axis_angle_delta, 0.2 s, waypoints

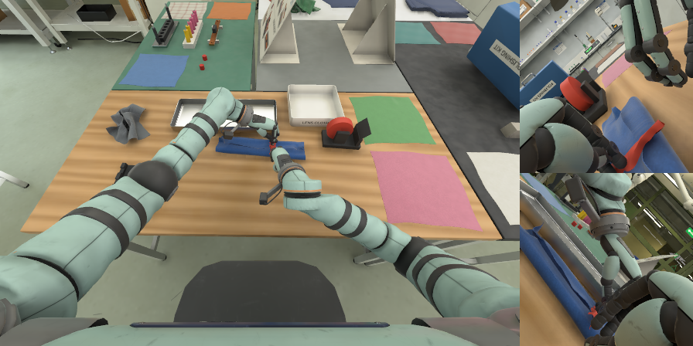R 457 -46 867, 41 8 -91, 89 16 42, 7, tips 12 30 105, 18 49 105, 4 49 106. L 555 -45 846, -11 -35 -93, -1 94 -35, 0, tips 11 -49 100, 17 -35 103, 4 -32 101. Base. Head 0 52. Camera 132 0 1349, 51 0 -86, 0 -100 0

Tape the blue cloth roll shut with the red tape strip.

right position: 0.1 0.0 0.0; thumb: 0.0 0.0 0.0; index: 0.0 0.0 0.0; middle: 0.0 0.0 0.0
left position: -0.1 0.0 -0.5; rotation: 0.30 0.95 0.03 0.3; thumb: 0.5 -1.4 -0.8; index: -0.1 1.2 -0.7; middle: 0.0 0.2 -0.1
base: 0.0 0.0 0.0
